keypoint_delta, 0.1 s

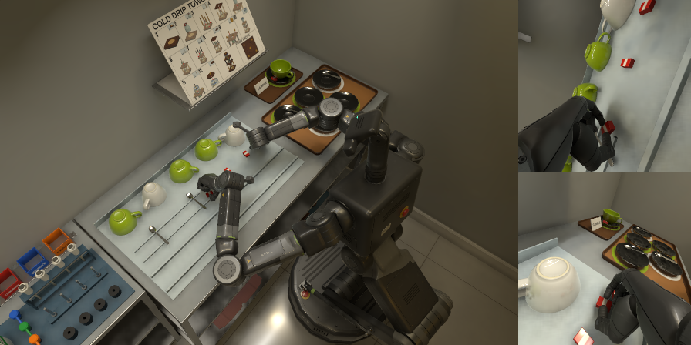R -15 1257 1051, -26 96 14, 49 0 87, 5, tips 18 31 107, 18 60 108, 7 43 70, -10 41 62, -21 39 57. L -201 1255 784, -38 91 -20, 46 0 -89, 5, tips 18 -31 106, 18 -60 108, 6 -43 70, -10 -40 62, -21 -39 57. Base. Camera 1284, 0 81 58, 100 0 0

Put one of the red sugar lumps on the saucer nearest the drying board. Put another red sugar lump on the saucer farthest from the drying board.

R505464505501499504497499496t500502499i500497499m500500499r500501498l500501499 L505463504496500505501500498t500498499i501503499m500500499r500500500l500500499 B500500500
